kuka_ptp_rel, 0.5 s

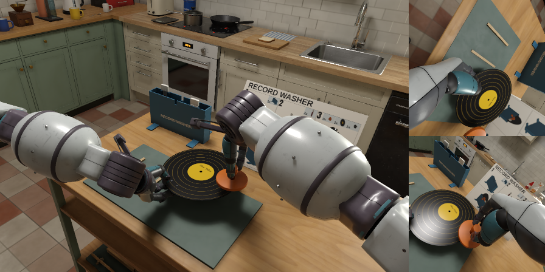R joints 92 28 -81 103 49 -74 57, 718 72 175, -1 0 -100, 94 35 -1, 18, tips 21 34 154, 30 74 155, 5 72 154. L joints 81 58 -92 130 23 -77 -122, 639 209 107, 94 -21 -26, 16 -40 90, 0, tips 35 -87 128, 31 -99 154, 5 -89 154. Torso joints 529. Base. Camera 138 -236 698, 68 48 -55, 60 -80 5

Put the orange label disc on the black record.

R: PTP_REL {A1 0.04, A2 0.08, A3 0.06, A4 -0.04, A5 0.08, A6 0.07, A7 -0.11}
R: GRIP(3.5)
L: PTP_REL {A1 0.76, A2 -0.80, A3 -0.75, A4 -0.20, A5 0.23, A6 -0.31, A7 0.45}
